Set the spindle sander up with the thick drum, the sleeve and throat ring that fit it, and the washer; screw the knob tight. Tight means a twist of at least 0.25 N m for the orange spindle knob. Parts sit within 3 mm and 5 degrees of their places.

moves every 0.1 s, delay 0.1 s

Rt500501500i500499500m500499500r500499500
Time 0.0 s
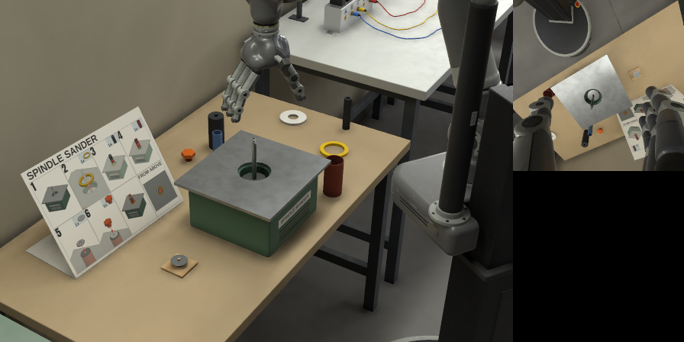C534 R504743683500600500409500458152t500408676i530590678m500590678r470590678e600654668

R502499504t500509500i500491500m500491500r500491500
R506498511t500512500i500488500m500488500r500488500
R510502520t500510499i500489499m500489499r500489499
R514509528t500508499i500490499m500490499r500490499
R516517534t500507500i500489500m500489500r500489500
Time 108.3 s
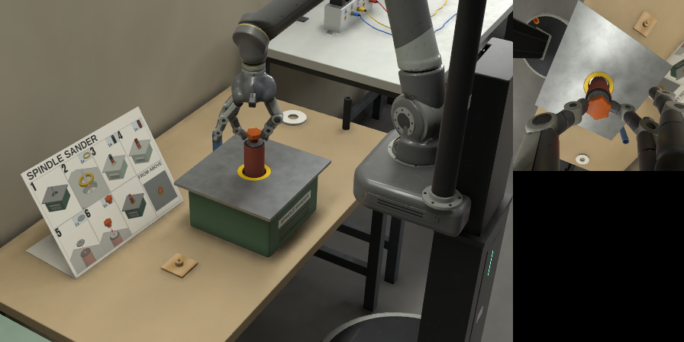C534 R497782711501600499404501528031t500472675i530594676m500526678r470595676e575654694

R500499503500549500500
R501499503500548500500
R501499502500548500500
R501499502500548500500
R501499502500548500500
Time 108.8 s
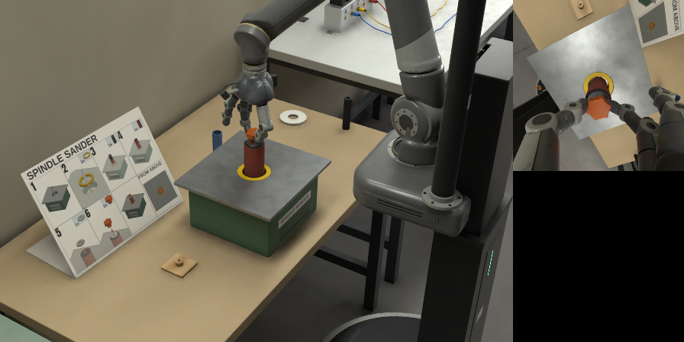C534 R497782711499600499457501591031t500472675i530594676m500526678r470595676e575654691

R502499502500548500500
R502499501500547500500
R502499501500547500500
R502499501500548500500
R501499500500548499500
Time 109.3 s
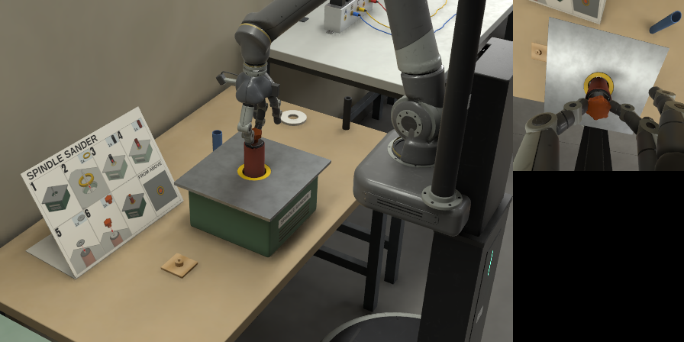C534 R497782711498600500555501583031t500472675i530594676m500526678r470595676e574653688

R501499500500547499500
R501499500500547500500
R501499500500548501500
R501499500500548500500e500500500
R500499500500544500500
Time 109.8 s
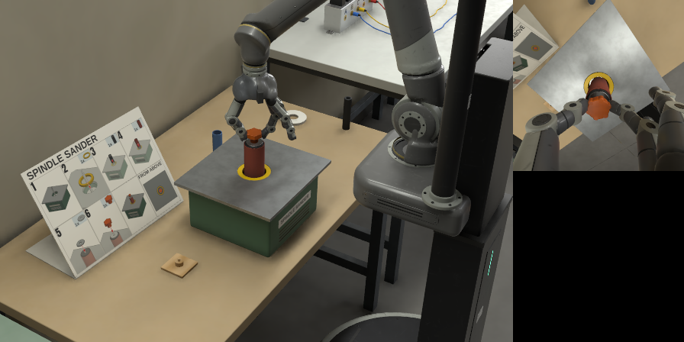C534 R497782711500600501600500505031t500472675i530594676m500526678r470595676e573653686

R500499500500529500500
R500499500500514500500
R500499500500507500500
R500499500500506500500t500519493i500499501m500470488r500499501
R500499500500506500500t500513496i500496502m500479493r500496502
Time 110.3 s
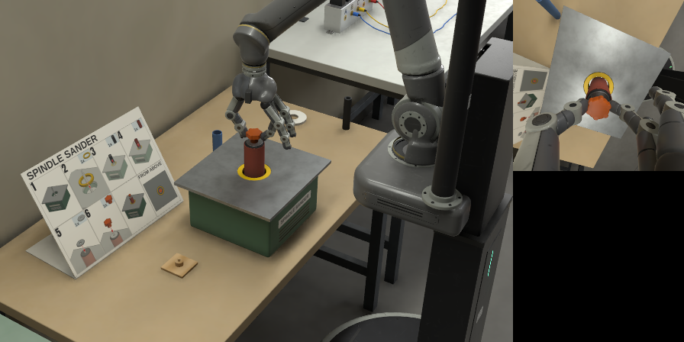C534 R498782711500600501596500474031t500472675i530594676m500526678r470595676e573653686

R500499500500506501500t500510497i500497501m500483495r500497501
R500499500500506501500i500499500r500499500
R500499500500506500500i500502499r500502499
R500500500500506500500
R500500500500506500500e498500495
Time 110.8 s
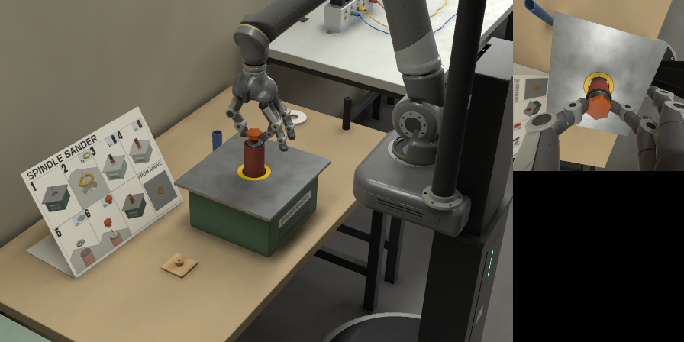C534 R498782711500600501592500461032t500472676i530593677m500527678r470593677e573653686

R500500500500506500500t500513495i500502500m500478492e496500491
R500500499500506500500t500511496i500501500m500482494e496500489
R500500499500507500500t500512496m500480493r500501500e495500488
R499500500500507500500t500511497m500483495e495500487
R499500500500506500500e495501486
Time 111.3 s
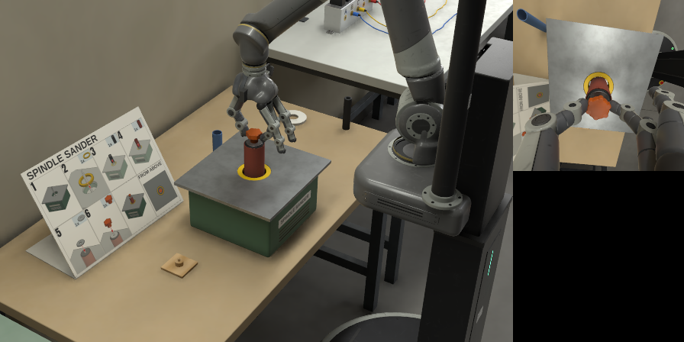C534 R498782711501600501587500450032t500472675i530594677m500527678r470594677e570653680

R500500500500506500500t500514496m500479493e495501486
R500500499500507500500t500510497m500483495e494501485
R500500499500508500500t500503499m500495499e493502483
R500500500500508500500t500499500m500501500e492503481
R499500500500509500500t500498500m500502500e491503480
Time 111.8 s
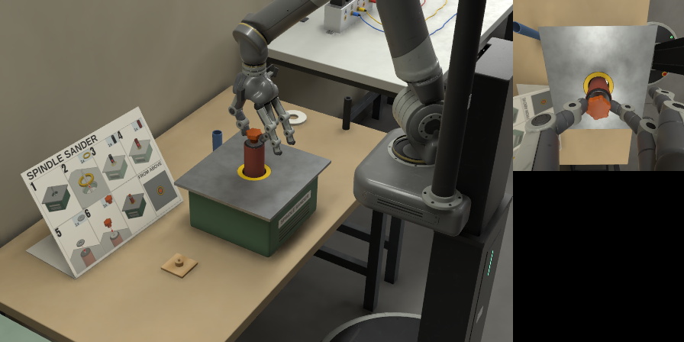C534 R498782711501600501579500439034t500470676i530594677m500528679r470594677e566654671

R499501500501509500500t500497500m500503500e491504480
R500501500501509500500t500495500i500502499m500504500r500502499e491505480
R501500500500510500500t500495500i500516492m500506499r500516491e491505481
R500500500500510500500i500520489m500504499r500520488e491506481
R500500500500509500500i500522486r500519488e491507481
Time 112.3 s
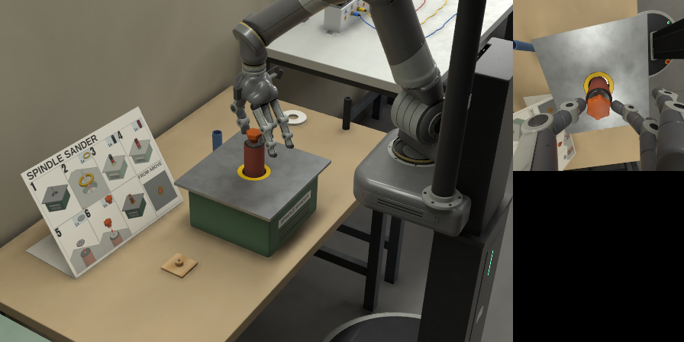C534 R498782711501600501566500425046t500465676i530608670m500534678r470607670e561657660

R500500500500509500500t500499500r500514490e490508481
R500500500500509500500t500499500i500510492r500510492e490508481
R500500500500508500500i500505495r500507494e490508482
R500500500500506500500
Ri500503497
